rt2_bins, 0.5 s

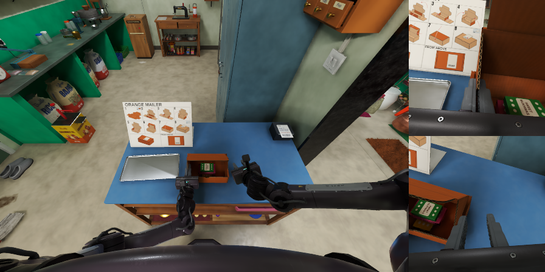R 484 -166 998, 78 9 -62, 28 -93 22, 30. L 522 85 902, 99 2 -11, 2 -100 2, 2. Base. Head 0 50. Camera 132 -2 1629, 64 0 -77, 0 -100 0

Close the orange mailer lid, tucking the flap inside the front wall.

0 145 135 166 87 156 178 117 128 128 128 128 128 128 247 128 128 128 128 128
